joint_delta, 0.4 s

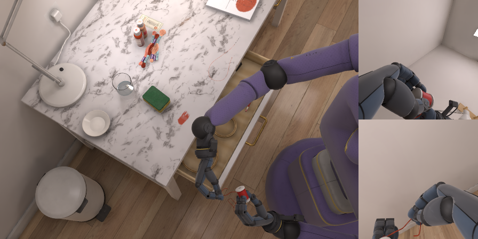R joints 60 18 -45 64 105 -59 26, 598 -21 963, -46 85 -26, 88 41 -23, 0, tips 17 41 105, 26 40 107, 7 40 107. L joints 19 4 -30 87 0 28 96, 533 8 977, 24 -89 38, -84 -39 -38, 8, tips 19 -27 105, 26 -50 107, 7 -50 107. Torso joints 311. Camera 675 90 1976, -2 -34 -94, -97 25 -7

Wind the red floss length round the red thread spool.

R302626510782442743607500t506537475i500475480m500485491 L500500500500500500500492t499486496i500510495m500506497
